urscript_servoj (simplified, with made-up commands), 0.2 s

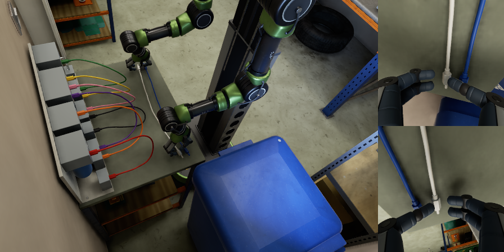R joints 5 -13 92 -9 -112 7, 318 -290 16, 10 -24 -97, 98 -14 14, 21, tips 0 -20 130, 12 19 131, -12 19 131. L joints -4 -12 92 -5 -113 12, 326 243 17, 13 21 -97, -99 -5 -14, 21, tips 0 20 129, 12 -19 131, -12 -19 131. Torso joints 776. Base. Camera 640 678 1084, -33 -42 -84, -89 43 14
right: servoj([0.0912, -0.2213, 1.6042, -0.1541, -1.9551, 0.1262])
right: rq_move(212)
right: set_thumb([0.000, -0.020, 0.130])
right: set_index([0.012, 0.019, 0.131])
right: set_middle([-0.012, 0.019, 0.131])
left: servoj([-0.0781, -0.2153, 1.6039, -0.0957, -1.9667, 0.2092])
left: rq_move(212)
left: set_thumb([0.000, 0.020, 0.129])
left: set_index([0.012, -0.019, 0.131])
left: set_middle([-0.012, -0.019, 0.131])
set_torso([0.776])
set_base([0.000, 0.000, 0.0000])

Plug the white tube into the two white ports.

right: servoj([0.0901, -0.1775, 1.5251, -0.1524, -1.9702, 0.1241])
right: set_index([0.012, 0.019, 0.130])
left: servoj([-0.0795, -0.1682, 1.5213, -0.0931, -1.9808, 0.2091])
left: rq_move(211)
set_base([0.000, 0.000, 0.0002])
